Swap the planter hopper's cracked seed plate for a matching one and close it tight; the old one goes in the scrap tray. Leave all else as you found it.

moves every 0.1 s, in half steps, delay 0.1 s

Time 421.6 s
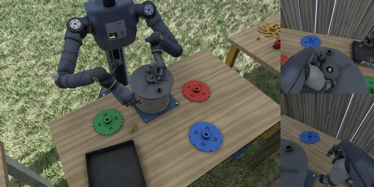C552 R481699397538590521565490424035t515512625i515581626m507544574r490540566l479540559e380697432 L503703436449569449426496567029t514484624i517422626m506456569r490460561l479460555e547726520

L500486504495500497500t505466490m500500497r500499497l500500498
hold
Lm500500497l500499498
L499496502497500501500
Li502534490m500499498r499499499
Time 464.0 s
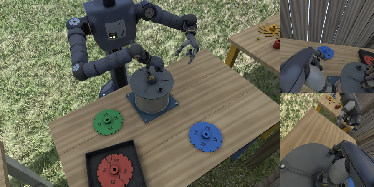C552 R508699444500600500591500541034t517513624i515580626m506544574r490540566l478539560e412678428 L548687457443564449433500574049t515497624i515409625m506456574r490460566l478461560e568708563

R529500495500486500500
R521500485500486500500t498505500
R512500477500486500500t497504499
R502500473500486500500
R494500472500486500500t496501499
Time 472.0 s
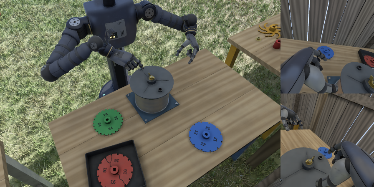C552 R481676432541591508582467454055t516499624i515594626m506544574r490540566l479539560e370679429 L548687457443564449433500574049t515497624i515409625m506456574r490460566l478461560e568708563

R499500497
R498500499501500498500
hold
hold
hold
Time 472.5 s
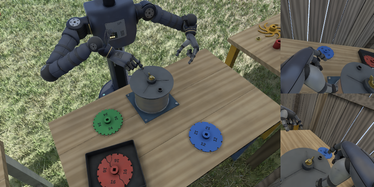C552 R481676432542590509582466454055t516499624i515594626m506544574r490540566l479539560e370680429 L548687457443564449433500574049t515497624i515409625m506456574r490460566l478461560e568708563

hold
hold
hold
hold
hold
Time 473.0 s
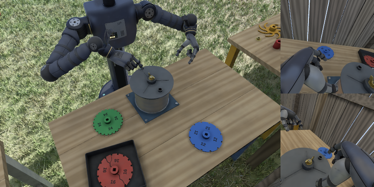C552 R481676432542590509582466454055t516499624i515594626m506544574r490540566l479539560e370680429 L548687457443564449433500574049t515497624i515409625m506456574r490460566l478461560e568708563

hold
hold
hold
hold
hold
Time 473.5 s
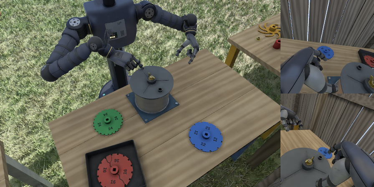C552 R481676432542590509582466454055t516499624i515594626m506544574r490540566l479539560e370680429 L548687457443564449433500574049t515497624i515409625m506456574r490460566l478461560e568708563

done
